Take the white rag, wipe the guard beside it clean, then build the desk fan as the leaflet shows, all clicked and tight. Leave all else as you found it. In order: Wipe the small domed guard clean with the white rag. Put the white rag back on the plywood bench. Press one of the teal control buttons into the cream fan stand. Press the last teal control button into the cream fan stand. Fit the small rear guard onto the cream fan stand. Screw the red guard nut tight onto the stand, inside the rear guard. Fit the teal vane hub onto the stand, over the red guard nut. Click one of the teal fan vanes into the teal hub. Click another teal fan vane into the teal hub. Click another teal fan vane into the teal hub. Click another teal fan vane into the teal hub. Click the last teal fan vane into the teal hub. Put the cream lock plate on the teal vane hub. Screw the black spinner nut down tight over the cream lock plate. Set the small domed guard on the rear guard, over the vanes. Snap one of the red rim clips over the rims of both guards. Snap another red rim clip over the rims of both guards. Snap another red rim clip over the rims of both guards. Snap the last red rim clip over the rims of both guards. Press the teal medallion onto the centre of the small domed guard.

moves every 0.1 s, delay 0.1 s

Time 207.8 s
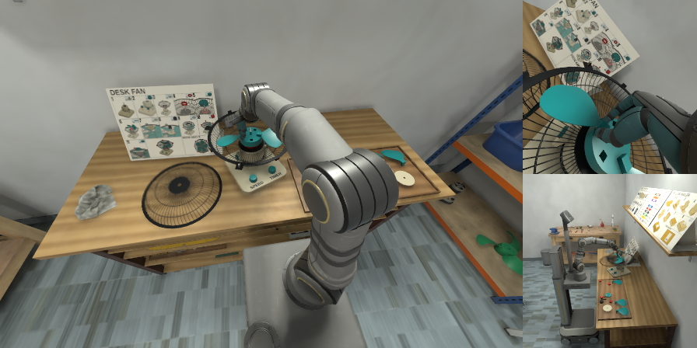C553 R484604377498600500460499592007t516525604i515551606m505538553e527547282 E491553

Rt500498500i501502500
Rt499495500i500507500m500500501
Ri499506499m500499505
Rt498498500i498504499m500498506
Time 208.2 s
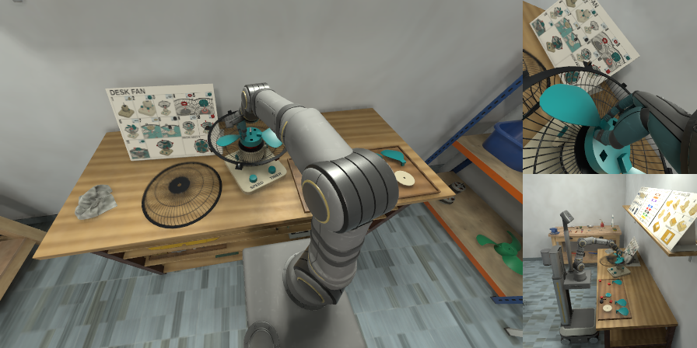C553 R484604377498600500460499592014t515521604i516556606m505537554e527547282 E491553

Rt498500500i498501499m500499506
R500499500i498500500m500500505
R501493500
R501487500
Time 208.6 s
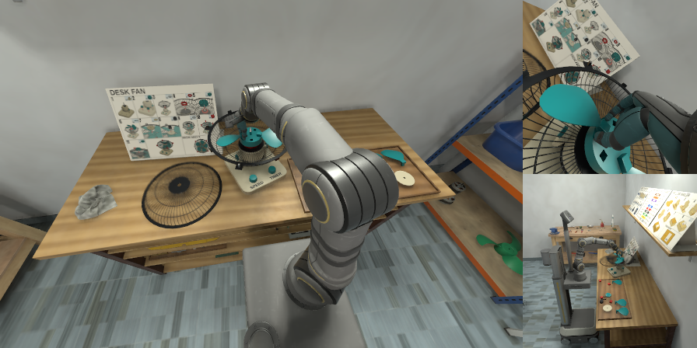C553 R484604377498600500461499592014t513521604i513558605m505536561e527547282 E491553

R501488500m500500501
R500492501
hold
hold
